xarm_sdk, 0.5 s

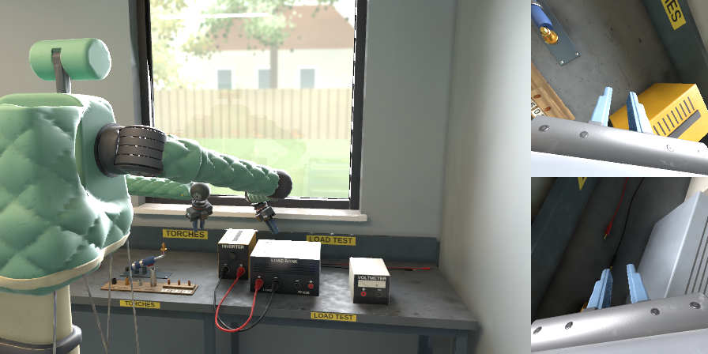R 963 -368 174, 6 -51 -86, -67 -66 34, 24. L 740 -69 227, 36 25 -90, 81 -56 17, 24. Base. Camera -912 -927 762, 94 30 -16, 31 -95 0
right.set_servo_cartesian([963.1, -368.2, 174.2, 158.3, -22.4, -37.0])
right.set_gripper_position(186)
left.set_servo_cartesian([739.6, -69.2, 226.9, 169.1, -23.8, 60.0])
left.set_gripper_position(187)
base.move(0.0, 0.0, 0.0)

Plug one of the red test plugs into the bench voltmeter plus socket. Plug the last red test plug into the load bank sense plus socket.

right.set_servo_cartesian([963.9, -369.2, 172.8, 158.4, -22.3, -37.1])
left.set_servo_cartesian([740.7, -70.6, 225.9, 169.2, -23.9, 59.9])
base.move(21.5, -63.1, -0.5)
